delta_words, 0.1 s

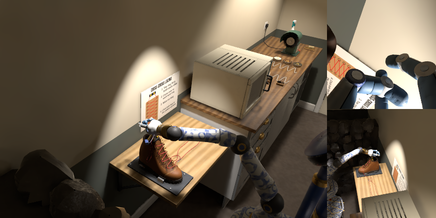R -71 952 1297, -65 32 69, -22 -95 23, 20, tips 0 23 104, 13 8 147, -13 8 147. Base. Camera 2038, 3 54 84, 100 -5 0

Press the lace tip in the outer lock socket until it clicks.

R right 2 down 1 tipaway 0 open 2t500504492i501501500m500501500
